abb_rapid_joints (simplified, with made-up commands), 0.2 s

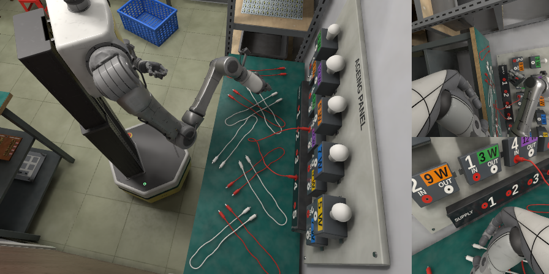R joints 17 13 -27 108 -22 -87 123, 658 -204 940, 67 32 -67, 27 -95 -18, 10, tips 17 32 122, 18 70 124, 7 47 80, -11 43 72. L joints -43 23 -15 126 110 -39 16, 238 85 878, 10 -96 27, -90 3 44, 11, tips 16 -31 123, 18 -70 124, 7 -47 80, -11 -44 71. Torso joints 796. Base. Camera 140 -790 1868, 16 42 -90, 92 -39 -2
T_ROB_R: MoveAbsJ [16.6,12.6,-27.0,107.9,-21.9,-86.9,123.1], v10, fine, tool0;
T_ROB_R: g_MoveTo 10.0;
T_ROB_R: Set_thumb [16.6,32.1,122.1];
T_ROB_R: Set_index [17.8,69.7,124.1];
T_ROB_R: Set_middle [6.8,47.0,80.4];
T_ROB_R: Set_ring [-10.5,43.3,71.7];
T_ROB_L: MoveAbsJ [-43.3,22.6,-15.3,126.4,109.8,-39.1,16.4], v10, fine, tool0;
T_ROB_L: g_MoveTo 11.1;
T_ROB_L: Set_thumb [16.5,-31.3,122.7];
T_ROB_L: Set_index [17.8,-70.2,123.9];
T_ROB_L: Set_middle [6.8,-47.0,80.1];
T_ROB_L: Set_ring [-10.8,-43.9,71.2];
Set_torso [796.5];
Set_base [0.0,0.0,0.0];

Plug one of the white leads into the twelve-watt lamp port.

T_ROB_R: MoveAbsJ [18.8,12.4,-33.1,96.4,-28.1,-87.2,132.2], v300, fine, tool0;
T_ROB_R: g_MoveTo 9.8;
T_ROB_R: Set_thumb [16.3,32.2,122.1];
T_ROB_R: Set_index [17.4,69.9,124.2];
T_ROB_R: Set_middle [6.7,47.0,80.9];
T_ROB_R: Set_ring [-10.5,43.3,71.8];
T_ROB_L: MoveAbsJ [-43.3,22.7,-15.3,126.5,109.8,-39.0,16.5], v10, fine, tool0;
T_ROB_L: Set_thumb [16.5,-30.7,122.8];
T_ROB_L: Set_index [17.7,-69.8,123.7];
T_ROB_L: Set_middle [6.7,-47.3,80.6];
T_ROB_L: Set_ring [-10.8,-43.9,71.3];
Set_base [0.0,0.1,0.0];
